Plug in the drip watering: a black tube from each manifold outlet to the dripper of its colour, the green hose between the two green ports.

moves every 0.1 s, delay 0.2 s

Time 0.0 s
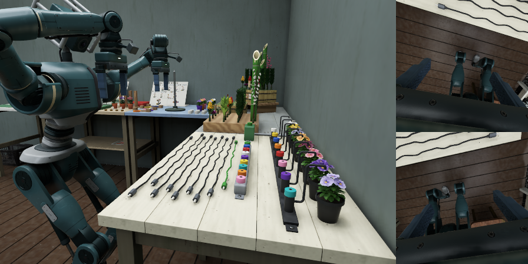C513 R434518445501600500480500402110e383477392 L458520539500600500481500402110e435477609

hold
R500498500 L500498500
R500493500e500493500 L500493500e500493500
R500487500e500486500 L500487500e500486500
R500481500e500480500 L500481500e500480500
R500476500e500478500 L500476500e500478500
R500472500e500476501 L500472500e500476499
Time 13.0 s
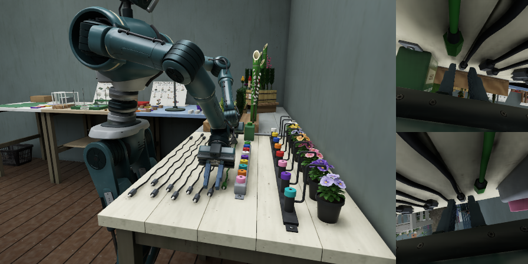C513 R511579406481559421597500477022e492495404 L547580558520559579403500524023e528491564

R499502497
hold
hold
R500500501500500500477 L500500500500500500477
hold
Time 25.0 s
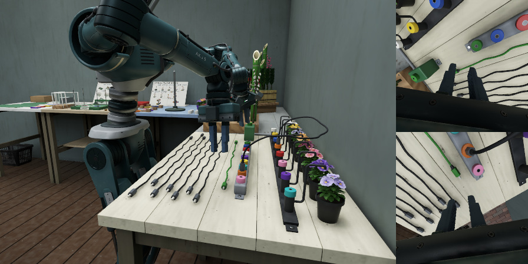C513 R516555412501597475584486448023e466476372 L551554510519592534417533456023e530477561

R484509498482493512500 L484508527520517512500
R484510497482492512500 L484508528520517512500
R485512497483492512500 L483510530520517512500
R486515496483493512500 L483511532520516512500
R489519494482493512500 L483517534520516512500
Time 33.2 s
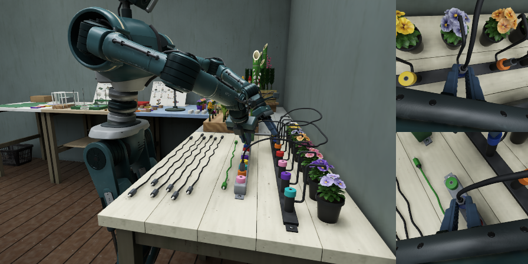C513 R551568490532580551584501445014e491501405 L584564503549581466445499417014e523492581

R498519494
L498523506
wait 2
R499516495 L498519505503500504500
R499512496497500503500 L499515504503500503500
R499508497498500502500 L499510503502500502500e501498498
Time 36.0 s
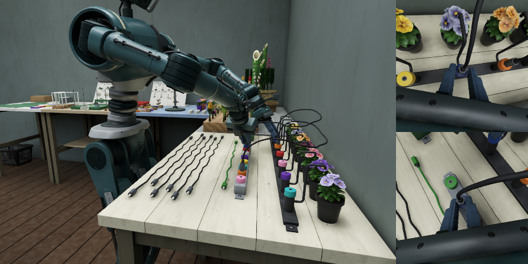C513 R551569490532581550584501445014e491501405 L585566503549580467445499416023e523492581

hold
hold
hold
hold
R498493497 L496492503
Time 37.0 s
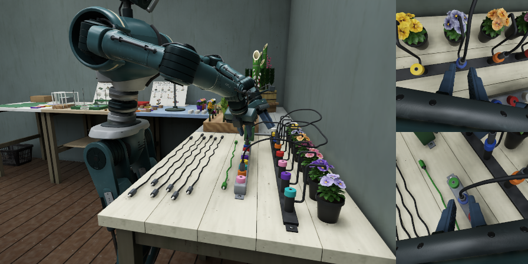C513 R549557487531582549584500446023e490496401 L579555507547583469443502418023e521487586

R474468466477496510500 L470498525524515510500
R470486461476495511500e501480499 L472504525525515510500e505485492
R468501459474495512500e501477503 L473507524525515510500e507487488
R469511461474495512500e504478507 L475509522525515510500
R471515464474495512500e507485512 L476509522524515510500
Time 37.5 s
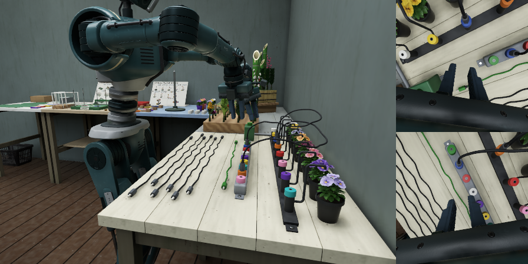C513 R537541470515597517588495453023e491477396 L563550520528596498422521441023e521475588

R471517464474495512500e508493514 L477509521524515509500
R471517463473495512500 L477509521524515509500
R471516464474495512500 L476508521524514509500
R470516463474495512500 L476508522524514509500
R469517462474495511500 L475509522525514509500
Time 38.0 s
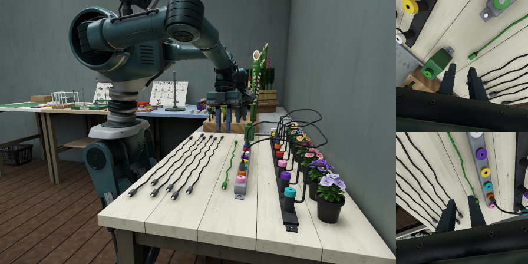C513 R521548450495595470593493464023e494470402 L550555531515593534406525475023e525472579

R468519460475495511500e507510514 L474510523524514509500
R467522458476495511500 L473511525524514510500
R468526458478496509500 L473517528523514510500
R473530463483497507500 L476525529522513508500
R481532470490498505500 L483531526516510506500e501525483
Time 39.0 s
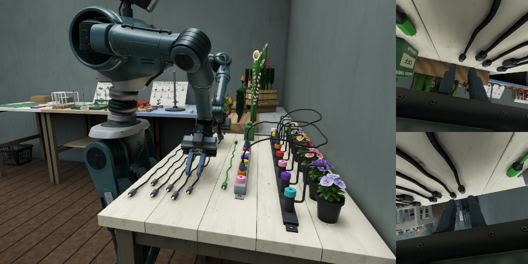C513 R498574417481559421597500477023e497487409 L530574555518558579403500522023e529487561

hold
R500504496 L501503505
R499507491 L502507509500501500500
R497510488 L503510513e497507512
R497511487e494508491 L503510513500501500500e495511517
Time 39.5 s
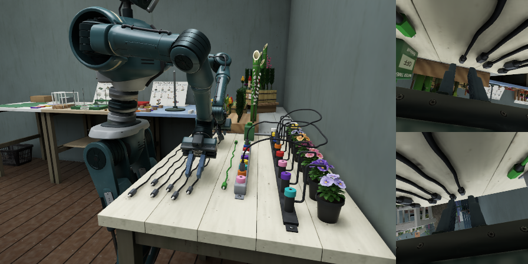C513 R498575416482559421597500477023e496488409 L531575556518559579403501522023e529487562

R497510487e492510489 L503510513e495511517
R497508488e492509489 L503508512500501500500e495509514
R497507491 L503507510e496507511
R498506493 L502506508e496507509
R499503496
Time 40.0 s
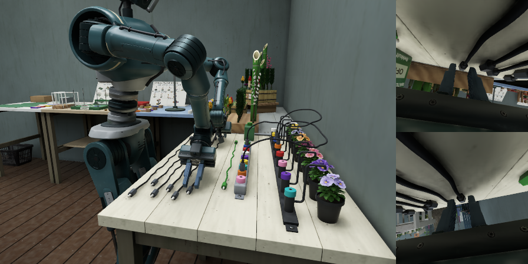C513 R496580409481559421597500477023e493491404 L532580562520559579403500524023e527492569

L500501501
hold
R500500500500500500477 L500500500500500500477
hold
hold
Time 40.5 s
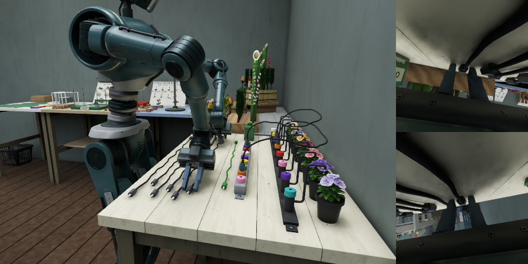C513 R496581408482559421597500477023e493492403 L533581564520559579403500524022e526494571

L500500500
hold
hold
R505483501500501499500 L502483497499500500500
R510465503502502498500 L503465494497499500500
R514451504505505494500 L505450492492498500500
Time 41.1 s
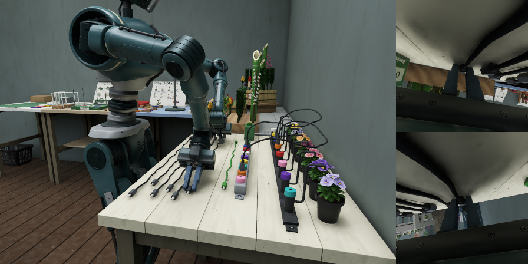C513 R496580408481559421597500477014e493492403 L533581564520559578403500524014e526494571

R515445505509508491500 L505443491488496500500
R517442506511510488500e482454474 L505441489484495500500e487458536
R519442507513512485500e477456474 L505441487482495500500e482461536
R523443510515513483500e475462476 L506444482479494500500e478467534
R528447513516514482500e476469481 L506448475477494500500e480475527
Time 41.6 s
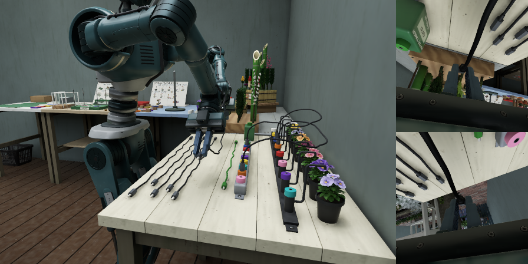C513 R504553410483572433593489464014e488473392 L535553559516574565402505518014e523476585

R533454517516515482500 L506457467476494500500e486483516
R538460521517515481500 L506465460475493500500e491489510
R541468525517515480500 L505475454475493500500e497494503
R543476527517515480500 L504483450475493500500e501498498
R546481530517515480500 L504489446475493500500e504501496
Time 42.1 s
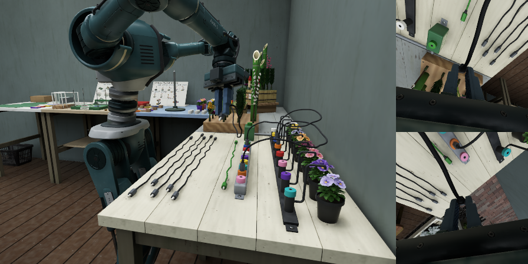C513 R520527419497592462573476436014e477458384 L539529542511595529401511503014e514464597

R546485531517515481500 L505493445475493499500e506505493
R549487533517515480500 L505494441474493499500e507506492
R549490533517515480500 L504496440474494500500e508508490
R552494535517515480500 L505498436475494500500e512512484
R554500536517514481500 L505503434475493499500e514515479
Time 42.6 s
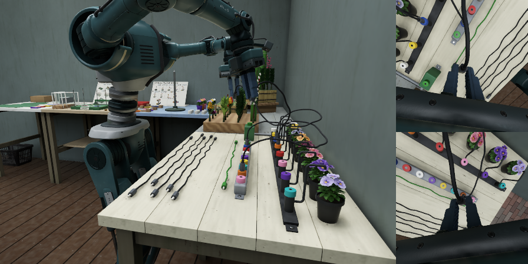C513 R545518436525596489543479412014e480457386 L541524512511598485402509485014e517464594

R550518532515513482500 L507518441477494499500e512521482
R541536526513512484500 L508534452480495500500
R527553517510509488500 L508549467484496500500
R514560508507505491500e507536504 L508557483489497499500
R505563502503502495500e504534504 L507560494495498499500e501519498
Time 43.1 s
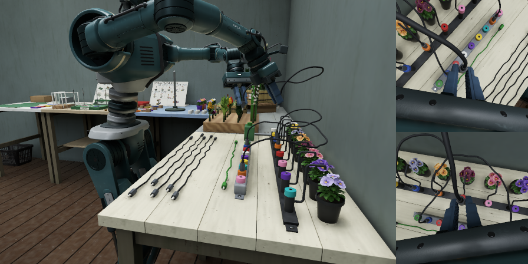C513 R570526453553585505515497401014e489467395 L545533483515585449404501473014e523474584

R502561500501501498500e504532507 L506558498e500530491
R500552499 L505549499500500500500e499531492
R500536499 L504535500
R499518500 L502518500
R499506500
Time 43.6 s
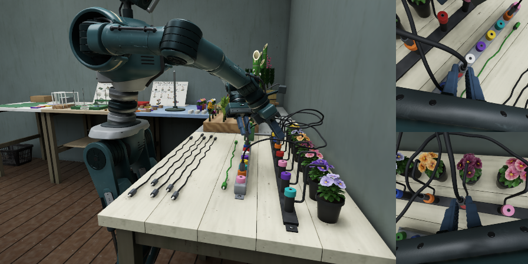C513 R573555453558581507511501401014e491484398 L548561479516581443404499471014e524490580

R500501500
hold
hold
hold
hold
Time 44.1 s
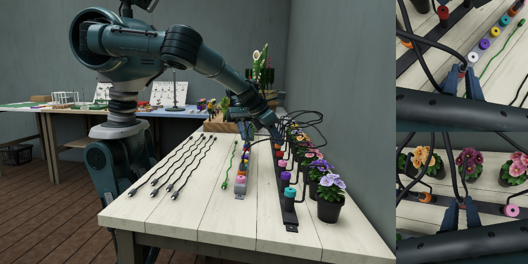C513 R573558454558581507512501401014e492487399 L549563479517581443404499471014e524492579

hold
hold
hold
L500501500
R500503500 L500504501
R500506500 L499508501500500499500
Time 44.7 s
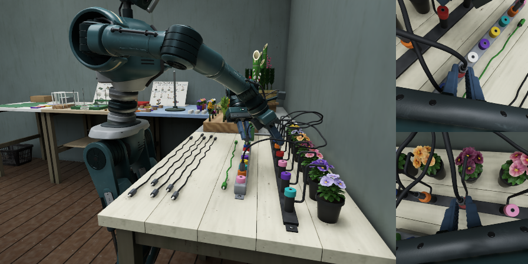C513 R573558453558581507512500401014e492487399 L549563479517581443404499471014e524492579

R500508500 L499509501
R500508499 L500509501
R500507499 L500508501501500500500
R500505500 L500507501
R499504499
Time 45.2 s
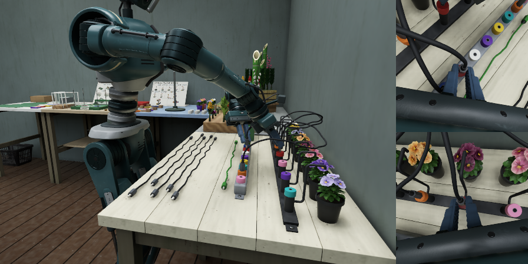C513 R573561453558581507512501401014e492488400 L548567480517581443404500471014e523494579

hold
L500503501501500501500
hold
hold
R499506499499500502500 L500505502
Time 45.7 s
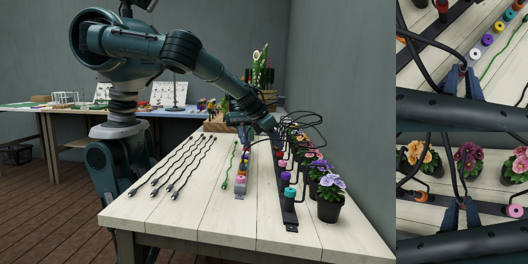C513 R573562453559581507512501401014e491489400 L548568480517581444404500471014e523495578

R499509499 L500508502501500501500
R498512498500500503500 L500511503502500502500
R498515497500500503500 L500513504503499502500
R498518497 L500515505
R497520497499501504500 L500518505504500502500
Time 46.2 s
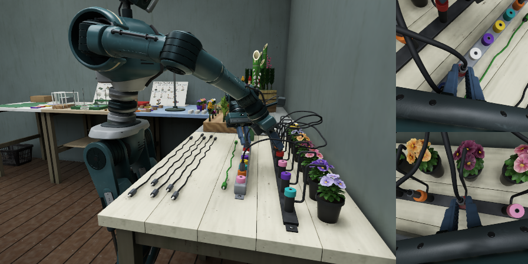C513 R573563453558581508512501401014e492490400 L548569480516581443404499471014e523495578

R497523496499501505500 L500520506505500503500
R497522496499501506500 L500520507505499503500
L500518507
hold
hold
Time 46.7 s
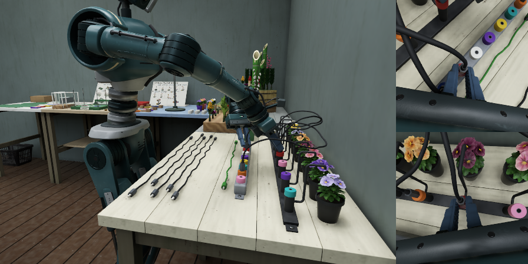C513 R573564453558581508512501401014e492491401 L548570480517581443404500471014e523496577

R498516497499500504500 L500513505504500502500
R498510498499500502500e502498502 L500508503503500501500
R499504499499500501500e501495500 L500503501501500500500
R500499500499500500500e500498500 L500498499500500500500
R501497500e500499500 L500497499
hold
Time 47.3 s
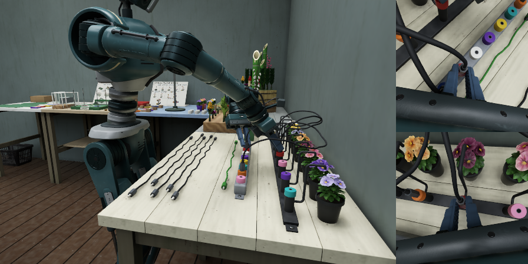C513 R573564453558581508513501401014e492490400 L548570480517580443404500471014e523496578

hold
L500497499499500499500
hold
hold
R499499500500500500500 L499499500500500500500
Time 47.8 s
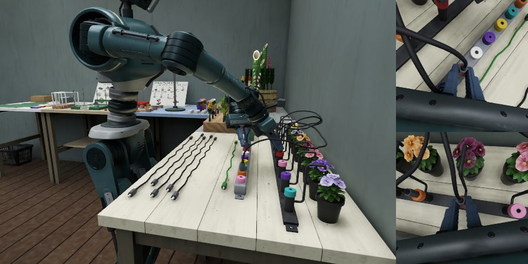C513 R573564453558581507512500401014e492490400 L548570480517581444404500471014e523496578

hold
hold
hold
L499499500500500500500
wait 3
R499499500500500500510 L499499500500500500510
R499499500500500500509 L499500500500500500509
hold
hold
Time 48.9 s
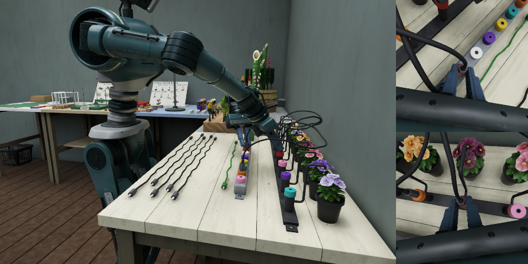C513 R573564453558581508512500401020e492490400 L548570480517581444404500471020e523496577

R500502500
hold
L501500501
R495490499500500499500 L501491504499500500500
R486475498 L499477508
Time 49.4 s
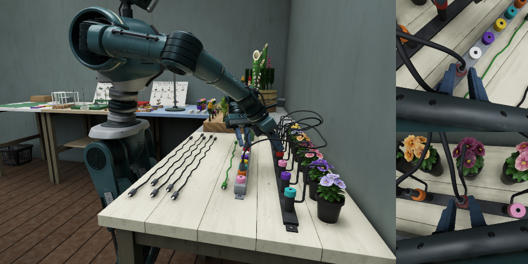C513 R573564453558581507512500401023e492490400 L548570480517581444404500471023e523496577

R474462494498498503500 L497461512503501499500
R461459490493493509500e489463479 L495451516510503500500
R454466484487489515500 L493451520517505501500
R451479480484486518500 L490456525523507501500
R452490478483485520500e494486494 L487469530526507501500e505462491
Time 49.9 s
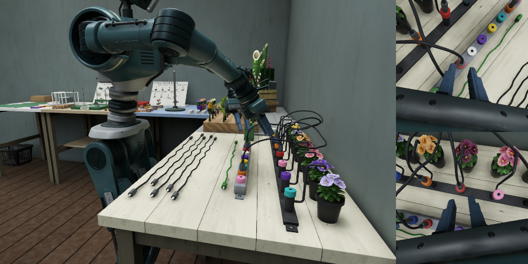C513 R560548450551586505519494402023e488480392 L547553485516585451404503473023e523487583

R454495477482484521500e496478498 L484482535528507501500
R457499478482484522500 L482498537528507501500
R460502479482485521500 L482509536527507501500
R460505480482484521500 L484515534527507501500
R461507480481484521500 L484516532528507501500
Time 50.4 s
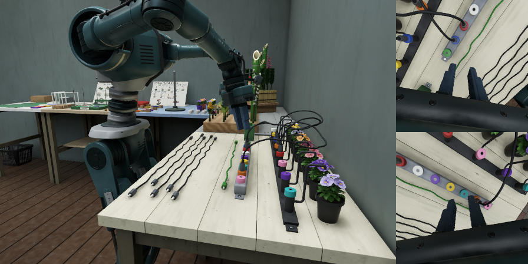C513 R536544438520597485550477416023e484466388 L539542502511599493401510488023e525470579

R463509481482485521500 L484516532527507501500e507497474
R462511481482485521500 L484517533527507501500e507499472
R462513480482485520500 L484518533527506501500
R461516480482484520500 L484518534527506501500
R460520479482485520500e513513517 L483520536526507501500
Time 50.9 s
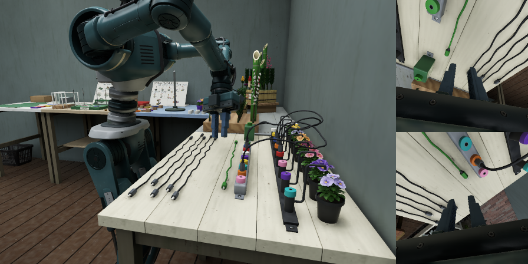C513 R516548428493589455579477443023e487465393 L531551520511591540401510506023e529469567

R459522478482485520500e513517518 L482521539526507501500
R459527476484486518500e511524516 L484526538523506500500
R460534474486488516500 L488533535519504500500
R471537477491493511500 L493534527512503500500
R485535483496497505500e496534497 L499531518
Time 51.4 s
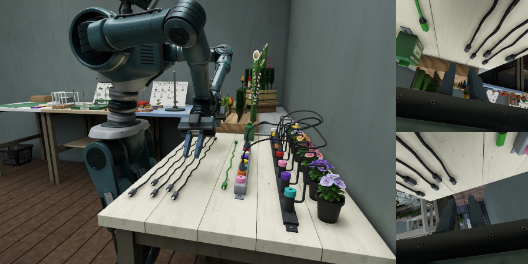C513 R494561415482564426596495472023e494473401 L522563540517565574402502521023e531478554

R495525490e492527491 L501521509
L500510503
R500502499
hold
R500500500
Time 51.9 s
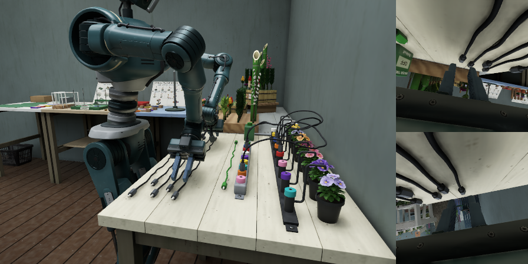C513 R488574409481558421597500477023e493487401 L521574546519559579403501523023e530489552

R500502497 L501502503
R498505493 L502506507
R497508489 L503509511500501500500
R497510487e490511488 L504510513
R497510487e487513485 L504510513500501500500e498507512
R496510488e488511486 L503509513e497510514
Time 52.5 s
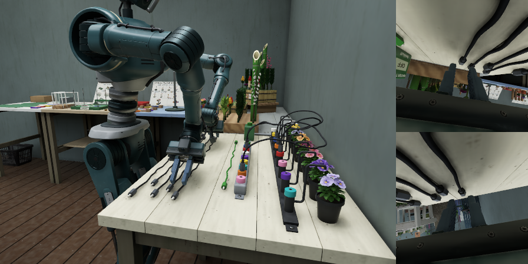C513 R487576406481559421597500477023e492488399 L522577549519559579403500523023e530489554

R497508489e491508490 L503508511e497508512
R498506491e492507492 L503506509
R499504494e494505494 L502504505
hold
L500501501
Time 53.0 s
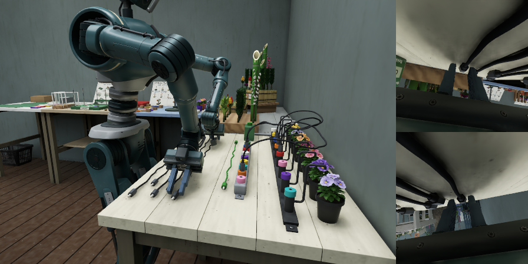C513 R486580400481559421597500477023e486493393 L523581555520559578403500524023e529493559

R500500500500500500477 L499500501500500500477
L499500500
hold
hold
hold
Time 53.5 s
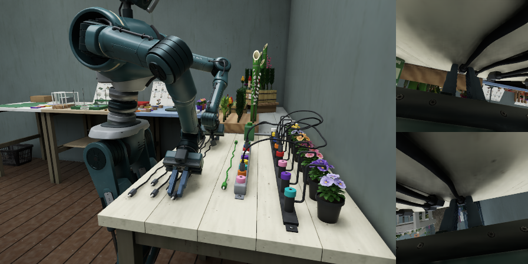C513 R486581399481559421597500477015e485494392 L523581556520559578403500524015e528493560

hold
R505484501501500499500 L502483497
R511466503501502498500 L505465494498499500500
R516451504504506494500 L507450492493497499500
R517445505506509490500 L507444491489496499500
R519442505508512486500e481457477 L507441489485495499500e492450534
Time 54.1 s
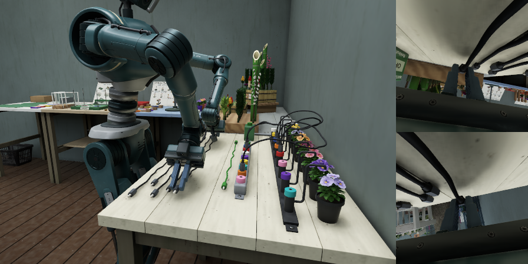C513 R488574400481560422597499476014e485489390 L524574555519560578403501524014e529488562

R520442504509514484500e477458479 L507441486483494498500
R524444504511515482500 L507444479481493498500
R528447504511516481500 L507449472480492498500
R533452503512517480500 L508455462478492498500
R535461502512517480500 L507465455477492498500
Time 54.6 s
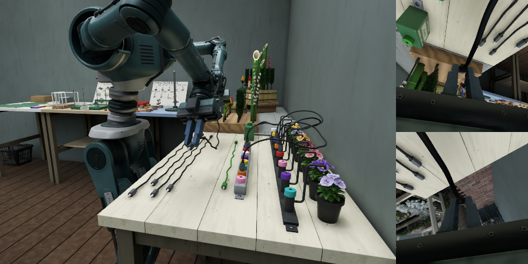C513 R499544402484576437587481454014e474468379 L528544547515579559401509512014e524464580

R537469502513518479500 L507475449477492498500e498488499
R536478501512518479500 L506484448477492498500
R537483501512517479500e490495495 L506489445477492498500
R537486501512517479500 L505493444477492498500
R536488501513517479500 L504495444477492498500
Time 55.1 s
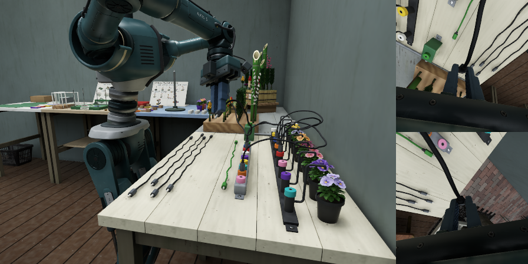C513 R517524404499592460556468424014e465461374 L532527523512596524401514493014e521457583

R536490500513517479500 L505496443476492497500
R537492500512517479500 L505497442476492497500e507508485
R539493501512517479500 L505498440477492498500e508508481
R542496501512517479500 L506500436477492498500
R542503501512517480500 L507505434477492498500
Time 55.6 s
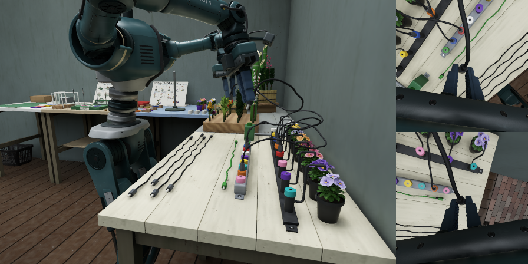C513 R536517404525594478517474405014e462462372 L535524493516598485405512472014e525460576

R538519501511515482500 L507519440479493498500
R532535500509512484500e508518502 L508535450482494498500
R522550500506509488500 L509550467487495498500
R513560500504506492500 L508558482491497498500
R505562500 L507560493e498539493
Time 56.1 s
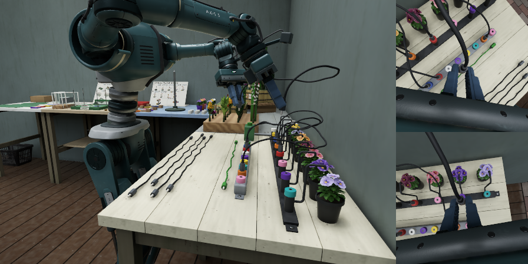C513 R557523405551585486483495402014e465469373 L539530462524585453410501457014e530471561

R502559500 L506558498e497532492
R501549500500500500500 L505549499500500500500
R500536500 L504536500
R500518500 L502518500
hold
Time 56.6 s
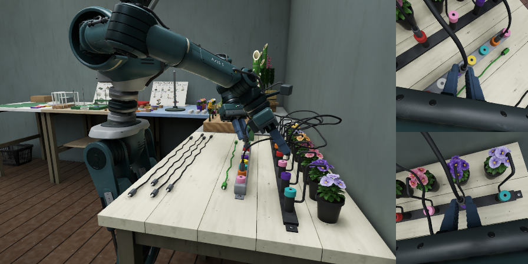C513 R561553405556582487477500403014e469483375 L542559456526580446411499455014e529490556

hold
hold
R500500500
hold
hold
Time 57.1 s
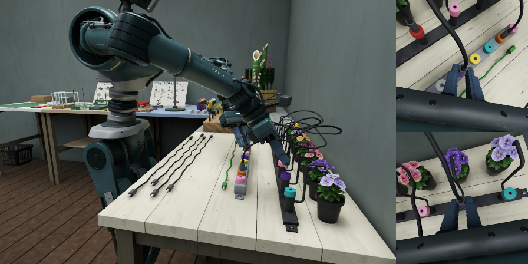C513 R561558405556582487477500403014e470485376 L543564456526580447411499455014e529493556

hold
hold
hold
hold
hold
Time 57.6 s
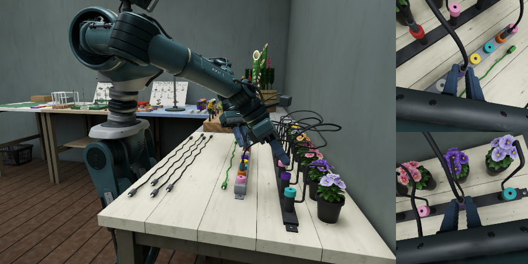C513 R561558405556582487477500403014e470485376 L543564456526580447411499455014e529493556

hold
hold
hold
L500501500
hold
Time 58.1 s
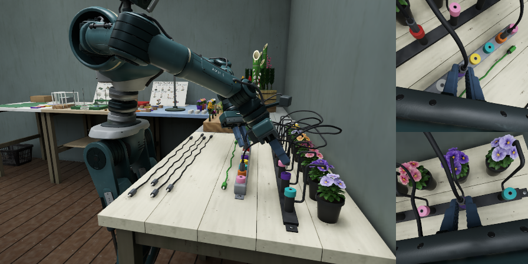C513 R561558405556582487477500403014e470485376 L543564456526580447411499455014e529493556

hold
hold
hold
R500503500500500499500 L500503500
R500506500 L500507501
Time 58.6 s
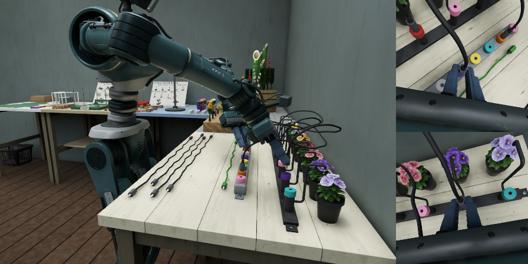C513 R561558405556582487477500403014e470485376 L543564456526580447411499455014e529493556

R500508500 L500509501
R500508500 L500508500
R500508500 L500507500
R499507500 L500506501
L500504501501499500500
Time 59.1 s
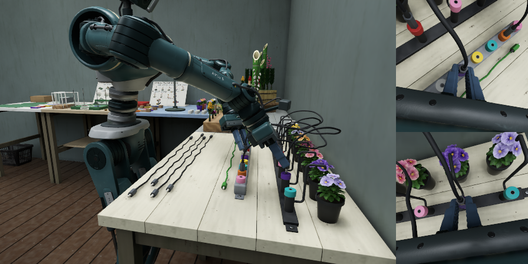C513 R561561405557581487477500403014e470487376 L543567457526580447411499455014e528495555

R499504500
hold
hold
R499506499500500502500 L500505501501500501500
R498510499 L501508502
